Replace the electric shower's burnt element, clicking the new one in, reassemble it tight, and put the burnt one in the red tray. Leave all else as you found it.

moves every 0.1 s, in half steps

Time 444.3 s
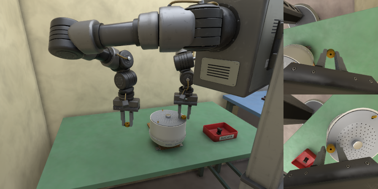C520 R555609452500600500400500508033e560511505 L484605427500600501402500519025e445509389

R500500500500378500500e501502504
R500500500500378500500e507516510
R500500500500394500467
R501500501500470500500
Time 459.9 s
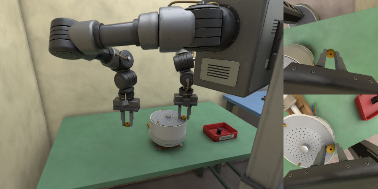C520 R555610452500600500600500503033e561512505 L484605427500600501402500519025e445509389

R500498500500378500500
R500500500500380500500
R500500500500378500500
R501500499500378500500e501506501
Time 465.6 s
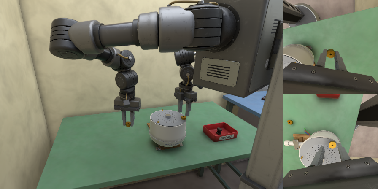C520 R554603455500600500554500416042e562509508 L486605427500600501402500519025e446509390

R500482589500460500500e553466574 L561492529
R498496613500458500500e569476584 L581488540
R499508624500458500500e580488587 L592488543
R499512624500458500500e583500578 L595488543e554488625
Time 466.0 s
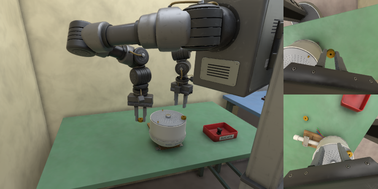C520 R554602477500600500575500434042e574504522 L502603435500600501402500519025e451509407

R496524616500458500500 L595494540e564480629
R497542609500458500500 L588502536
R498564599500456500500 L571506530499502499500
R498580591500456500500 L553506523
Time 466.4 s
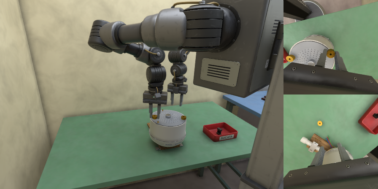C520 R554612498500600499591499459042e588508533 L518603442500600500402500519025e463508430

R497590581501456501500 L533504515
R495596574501456501500 L518502507
R495600562501456501500e520574497
R496604552501456501500e518586490
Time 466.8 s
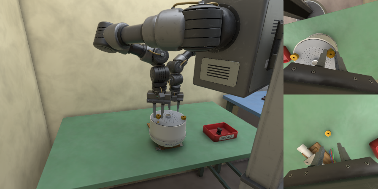C520 R553631512501600499599499487042e593519535 L521604443500600500402500519025e467509434

R499594538501458501500e517582486 L500500500
R500574528501458501500e510562484
R499548516501456501500e501538487
R497526509501460501500e503524491
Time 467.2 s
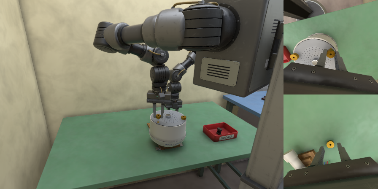C520 R553644517500600500599500516042e595532532 L521604443500600500402500520025e467509434

R499510501500474500500e506516497
hold
R501500499500498500500
hold
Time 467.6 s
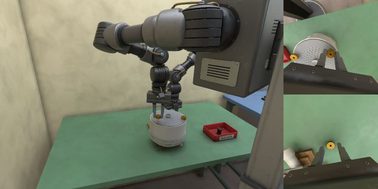C520 R553645518500600500597500524042e596534532 L521604443500600500402500520025e467509434

hold
R500514500 L500514500
R500526500 L500526500
R500526500 L499528499
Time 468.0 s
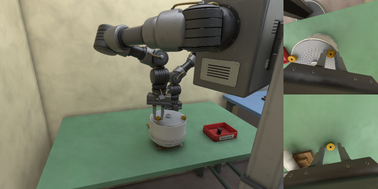C520 R553648517500600500597500524042e595536531 L521607443500600500402500520025e467512434

R499516501 L500518500501500501500
R500510500 L500510500
R501506499500500500460 L501506499500508500500
R501504499500500500460 L500502500500546500500
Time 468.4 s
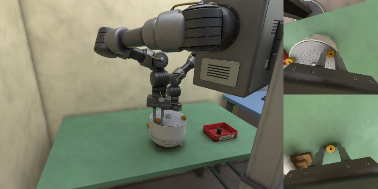C520 R553650518500600500597500524042e595538530 L521609443500600500403500524025e467514434

R500502500500500500460 L500500500500588500500
L500500500500614500500e500492503
R500500500500500500473 L500500500500620500500
L500500500500622500500
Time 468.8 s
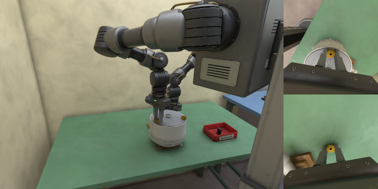C520 R553651517500600500597500524024e595538529 L521609443500600500446500584024e467513434

L500500500500622500500
L500500500500622500500e501492504
L500500500500622500500
L500500500500624500500
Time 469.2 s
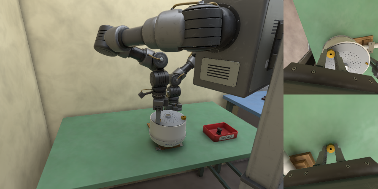C520 R553651517500600500597500524024e595538529 L521609443500600500526500597024e467512434

L500500500500622500500
L500500500500622500500e504494504
L500500500500622500500
L500500500500622500500
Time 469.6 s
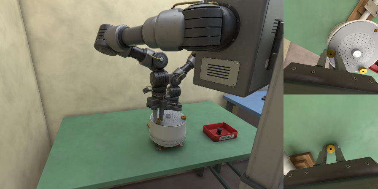C520 R553651517500600500597500524024e595538529 L521609443500600500589500546024e468512435

L500500500500622500500
L500500500500622500500e503492506
L500500500500622500500
L500500500500622500500
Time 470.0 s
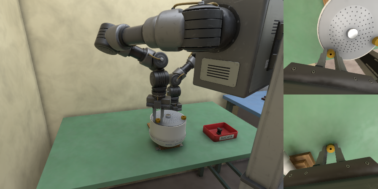C520 R553651517500600500597500524024e595538529 L521609443500600500594500465024e468511435

L500500500500622500500
L500500500500622500500e506492506
R500500500 L500500500500622500500
L500500500500622500500
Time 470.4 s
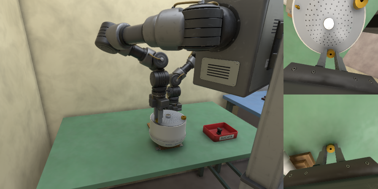C520 R553651517500600500597500524024e595538529 L521609443500600500537500407024e468510436

L500500500500622500500
L500500500500624500500e503490506
L500500500500622500500
L500500500500622500500
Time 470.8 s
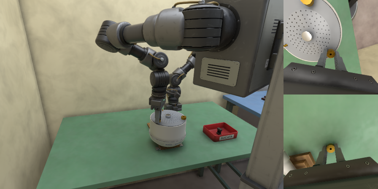C520 R553651517500600500597500524024e595538529 L521609443500600500457500410024e469508437

L500500500500616500500
L500500500500576500500
L500500500500534500500
hold
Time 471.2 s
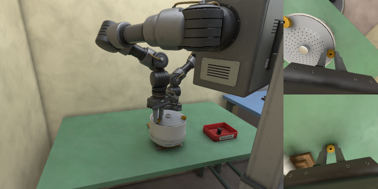C520 R553651517500600500597500524024e595538529 L521609443500600500422500438024e469508437

hold
hold
R500484500500496500500 L500500500500454500510
R500462500500490500500 L500500500500408500509e501498501
R499432499500478500500 L500500500500380500500
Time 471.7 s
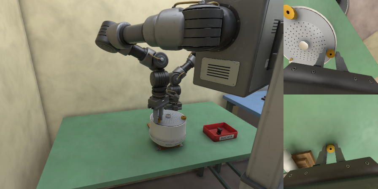C520 R553647518500600500596500527024e595536531 L521609443500600500442500418033e469509437

R499408496500466500500 L500500500500378500500
R497388494500460500500 L501500499500376500500
R496380493500458500500e497402525 L501500499500376500500
R496380490499456499500e497396520 L500500500500376500500
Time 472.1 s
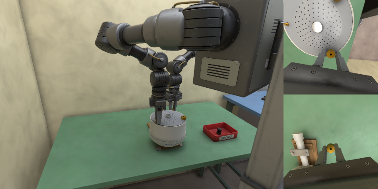C520 R552627517499600500587500549024e596520536 L521609443500600500522500402033e468510436

R496384490499456499500 L500500500500378500500
R496400493499458499500 L500500500500378500500e499500499
R497422494500458500500 L501500499500378500500
R500450497500458500500 L500500500500378500500
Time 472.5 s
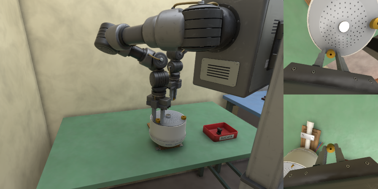C520 R551607515500600500569500573024e596503538 L521609443500600499587499451033e468510435

R499474499500454500500 L500500500500378500500
R499490499499432499500 L500500500500378500500
R499496499500408500500 L500500500500376500500e503502500
R500500500500394500500 L500500500500376500500
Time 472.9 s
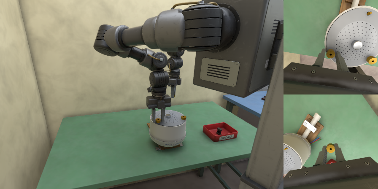C520 R551604515500600500530500595024e595498538 L521609443501600500595499532033e467512434

R500500500500390500500e494492497 L500500500499378501500
R501500501500390500500 L501500499499378501500
R500500500500390500500e500500500 L500500500500378500500
R500500500500388500500e500502500 L500502500500378500500
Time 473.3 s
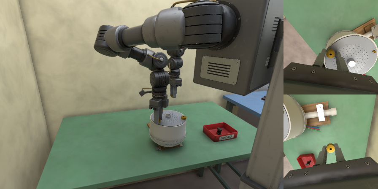C520 R551604515500600500457500590024e594496537 L521609443500600500541500591033e467513434

R500498500500388500500 L500500500500378500500
R500498500500388500500e503502503 L500498500500376500500e503500503
R501500499500390500500 L501500499500378500500
R501500499500388500500 L500498500500376500500
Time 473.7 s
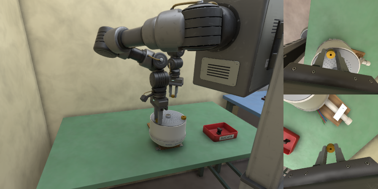C520 R551604515500600500406500535024e594497537 L521610443500600500459500591033e467514434

R499498501500396500500 L501498501500378500500
R500500500500432500500 L499502499500378500500e503504500
R499498499500470500500 L499502499500392500467
L500500500500470500500
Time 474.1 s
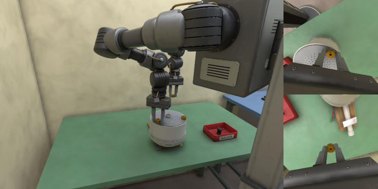C520 R551604515500600500401500487024e593494536 L521609443500600501406500534033e467514434

L503500500500556500500
L500500500500608500500
L500500500500622500500e500490503
L500500500500622500500
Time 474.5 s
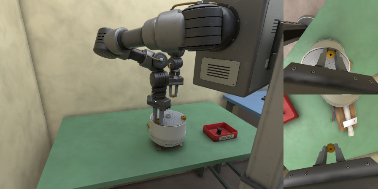C520 R551604515500600500401500487024e593494536 L521610443500600501437500578026e467514433

L500500500500622500500
L500500500500622500500
L500500500500622500500
L500500500500622500500e503490506
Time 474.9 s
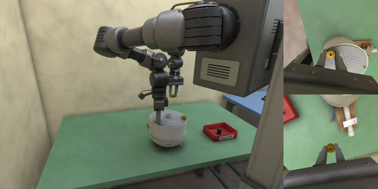C520 R551604515500600500401500487024e593494536 L521610443501600500515500599026e467514434

L500500500500622500500
L500500500501622501500
L500500500500622500500
L500500500500624500500
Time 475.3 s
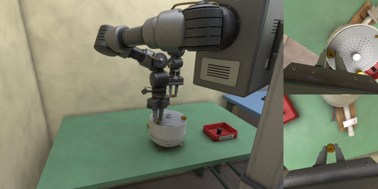C520 R551604515500600500401500487024e593494536 L521610443500600500583500556026e467512434

L500500500500624500500e503492506
L500500500500624500500
L500500500500622500500
L500500500500624500500
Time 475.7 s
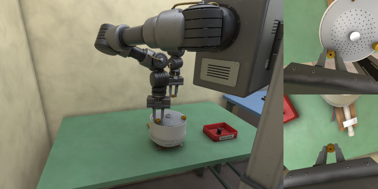C520 R551604515500600500401500487024e593494536 L521610443500600499597500475026e468511435

L500500500500622500500e506494506
L500500500500622500500
L500500500500622500500
L500500500500624500500e501492504
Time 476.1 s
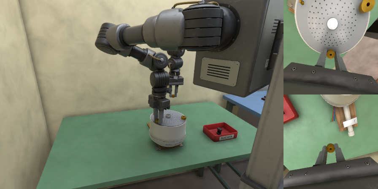C520 R551604515500600500401500487024e593494536 L521610443500600500547500411026e468511436

L500500500500622500500
L500500500500622500500
L500500500500622500500
L500500500500622500500e501492504
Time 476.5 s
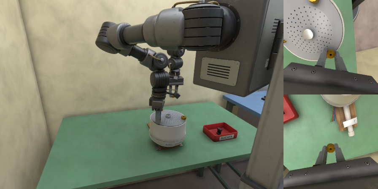C520 R551604515500600500401500487024e593494536 L521610443500600500466500406026e469510437

L500500500500616500500
L500500500500576500500
L500500500500534500500
hold
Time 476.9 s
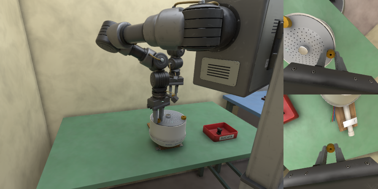C520 R551604515500600500401500487024e593494536 L521610443500600500422500438026e469509437

hold
L500500500500454500510
L500500500500408500507
L500500500500380500500e496500499
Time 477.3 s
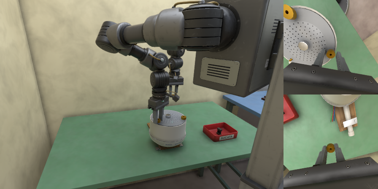C520 R551604515500600500401500487024e593494536 L521610443500600500442500418036e469509437

L500500500500378500500
L500500500500378500500
L501500499500378500500
L500498500500376500500e499506496
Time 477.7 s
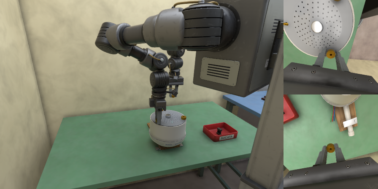C520 R551604515500600500401500487024e593494536 L521610443500600500522500402033e469510436

L500498500500378500500
L500500500500376500500e497502497
L501500499500376500500
L501500499500376500500
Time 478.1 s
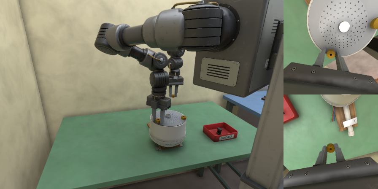C520 R551604515500600500401500487024e593494536 L521610443500600499587500451033e468511435

L501500499500378500500
L500500500500378500500e499500499
L500500500500378500500
L500500500500378500500
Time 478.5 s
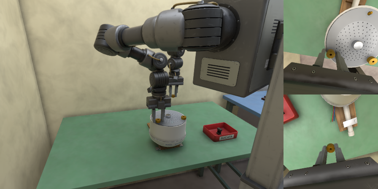C520 R551604515500600500401500487024e593494536 L521610443501600500595499531033e467512435

L500500500500378500500
L500500500499378501500
L500500500500378500500e504502501
L500500500500378500500
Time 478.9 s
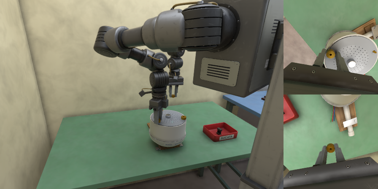C520 R551604515500600500401500487024e593494536 L521610443501600500540500591033e467513434

L500498500500378500500
L501498499500376500500
L501500499500378500500
L500500500500376500500e504504501
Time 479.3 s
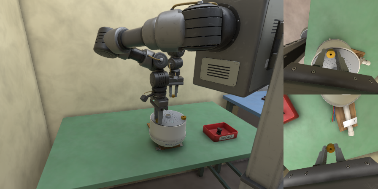C520 R551604515500600500401500487024e593494536 L521610443500600501460500591033e467514433

L500500500500376500500
L500500500500378500500
L500500500500394500467e501500501
L500500500500470500500
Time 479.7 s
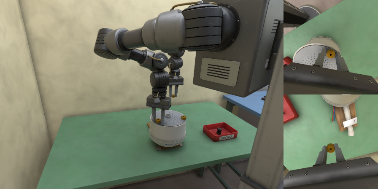C520 R551604515500600500401500487024e593494536 L521610443500600501406499534033e467515433

L500500500500556500500
L500500500500608500500
L500500500500622500500
L500500500500622500500e503494503
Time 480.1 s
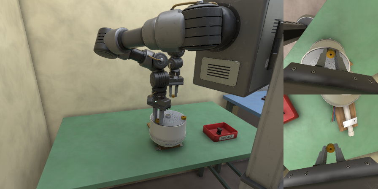C520 R551604515500600500401500487024e593494536 L521610443500600501437500578025e467515433

L500500500500622500500
L500500500500622500500
L500500500500624500500e504492504
L500500500500622500500
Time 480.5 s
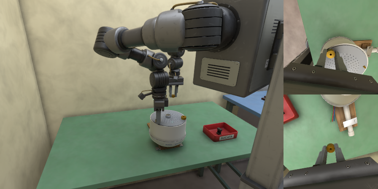C520 R551604515500600500401500487024e593494536 L521610443501600500515500599025e467513434

L500500500500624500500
L500500500500622500500
L500500500500622500500
L500500500500624500500e507492507
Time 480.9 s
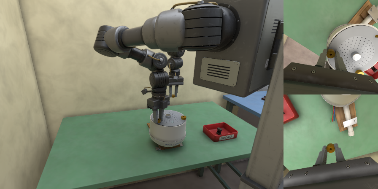C520 R551604515500600500401500487024e593494536 L521610443501600500583499556025e467513434

L500500500501624501500
L500500500501622501500
L500500500500622500500
L500500500500624500500e506492506
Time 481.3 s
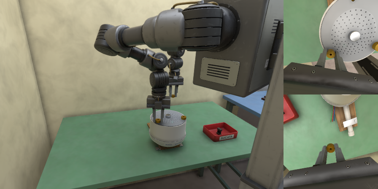C520 R551604515500600500401500487024e593494536 L521610443500600500597500475025e468512435

L500500500500622500500
L500500500500622500500
L500500500500622500500
L500500500500622500500e506494506
